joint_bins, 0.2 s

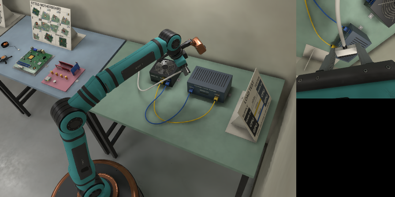R joints -1 7 81 -5 77 19, 786 -6 241, 24 -8 -97, 30 95 -1, 53. Base. Camera 200 -759 1227, 27 57 -78, 80 -58 -15

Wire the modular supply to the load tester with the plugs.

138 126 143 143 114 74 100 128 128 128
